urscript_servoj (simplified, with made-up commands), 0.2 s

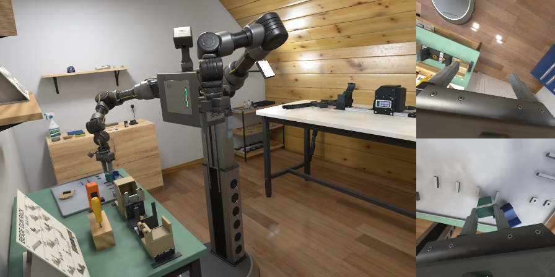R joints 77 59 -110 108 -62 -15 -63, 411 -406 932, 1 1 -100, 33 -94 0, 33. L joints -4 123 9 120 -75 30 128, 353 513 1282, 0 0 -100, 0 100 0, 110. Torso joints 899. Base. Camera 995 1217 1527, -62 -73 -27, -74 67 -9
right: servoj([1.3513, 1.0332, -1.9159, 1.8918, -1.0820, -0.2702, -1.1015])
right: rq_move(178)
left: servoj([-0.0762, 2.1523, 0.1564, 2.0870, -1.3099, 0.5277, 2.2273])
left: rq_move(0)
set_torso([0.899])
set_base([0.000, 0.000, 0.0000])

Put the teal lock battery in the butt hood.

right: servoj([1.4574, 1.0342, -1.9346, 2.0219, -1.1698, -0.2518, -1.0543])
right: rq_move(202)
left: servoj([-0.0738, 2.1528, 0.1549, 2.0839, -1.3118, 0.5301, 2.2229])
set_torso([0.898])
set_base([0.000, 0.000, -0.0003])
